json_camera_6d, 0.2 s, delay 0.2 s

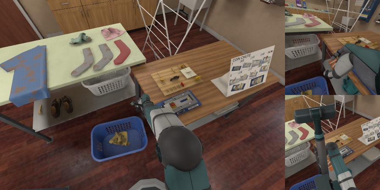R -24 51 863, -47 31 82, 41 -75 52, 30, tips 16 16 124, 15 78 125, 6 44 74. Base. Head 85 55. Camera 825, 0 -57 -82
{"arm": {"position": [-0.024, 0.051, 0.863], "rotation": [-0.778, -0.587, -0.223, 0.413, -0.746, 0.523], "gripper": 0.030, "thumb": [0.016, 0.016, 0.124], "index": [0.015, 0.078, 0.125], "middle": [0.006, 0.044, 0.074]}, "base": [0.000, 0.000, 0.000], "head": [1.482, 0.958]}

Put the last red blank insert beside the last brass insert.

{"arm": {"position": [-0.023, 0.051, 0.863], "rotation": [-0.778, -0.587, -0.222, 0.414, -0.746, 0.523], "gripper": 0.030, "thumb": [0.016, 0.015, 0.124], "index": [0.015, 0.078, 0.125], "middle": [0.006, 0.044, 0.074]}, "base": [0.113, 0.005, 0.095], "head": [1.481, 0.959]}
